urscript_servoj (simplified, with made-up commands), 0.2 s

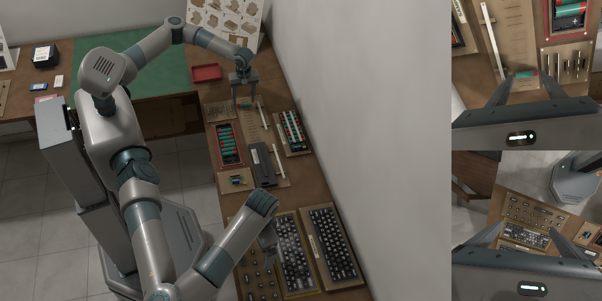R joints 44 100 -27 124 -74 100 -151, 356 -531 1050, 0 0 -100, 0 100 0, 128. L joints 84 40 -93 94 -95 84 -47, 640 237 845, 0 0 -100, -98 20 0, 76. Torso joints 665. Base. Camera 120 -959 2191, 20 57 -80, 93 -37 -4
right: servoj([0.7656, 1.7462, -0.4750, 2.1603, -1.2965, 1.7429, -2.6318])
right: rq_move(0)
left: servoj([1.4699, 0.7054, -1.6156, 1.6486, -1.6581, 1.4608, -0.8259])
left: rq_move(104)
set_torso([0.665])
set_base([0.000, 0.000, 0.0000])

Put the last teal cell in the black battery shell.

left: servoj([1.4574, 0.7018, -1.6198, 1.6424, -1.6679, 1.4504, -0.8183])
set_base([0.000, 0.000, -0.0001])
